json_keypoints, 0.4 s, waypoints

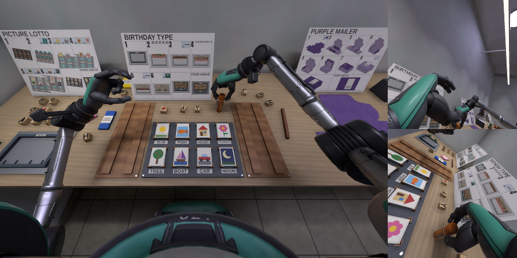R 585 -125 92, 0 0 -100, 34 94 0, 28, tips 14 24 124, 23 67 126, 6 67 125, -10 42 56, -22 41 51. L 453 206 244, 0 -100 0, -77 0 -64, 50, tips 15 -14 125, 23 -80 125, 6 -80 126, -10 -40 66, -21 -39 59. Base. Head 0 48. Camera 127 0 493, 57 0 -82, 0 -100 0
{"right": {"points": [584.8, -125.6, 212.4, 576.8, -147.6, 92.3, 593.2, -102.6, 92.5], "thumb": [14.3, 23.9, 124.4], "index": [23.3, 66.9, 125.6], "middle": [6.3, 66.7, 124.9], "ring": [-9.9, 42.3, 56.3], "little": [-21.9, 41.2, 51.3]}, "left": {"points": [453.6, 325.6, 244.4, 426.4, 205.6, 221.9, 480.5, 205.6, 266.9], "thumb": [15.0, -14.2, 124.8], "index": [23.4, -79.5, 125.4], "middle": [6.2, -79.6, 125.7], "ring": [-9.7, -40.1, 65.8], "little": [-21.2, -38.6, 59.4]}, "base": [0.0, 0.0, 0.000], "head": [0.001, 0.846]}

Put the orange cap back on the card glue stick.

{"right": {"points": [580.9, -130.4, 252.9, 569.1, -163.1, 132.7, 593.3, -96.7, 133.1], "thumb": [15.4, 14.1, 124.5], "index": [23.3, 78.9, 125.6], "middle": [6.3, 79.7, 124.9], "ring": [-9.9, 40.2, 62.2], "little": [-21.0, 39.5, 58.3]}, "left": {"points": [453.5, 325.7, 244.5, 426.2, 205.7, 221.9, 480.4, 205.6, 267.0], "thumb": [14.9, -13.6, 124.8], "index": [23.4, -79.4, 125.4], "middle": [6.2, -79.7, 125.7], "ring": [-9.7, -40.0, 65.8], "little": [-20.5, -38.7, 58.7]}, "base": [-0.1, 0.0, 0.000], "head": [0.001, 0.844]}
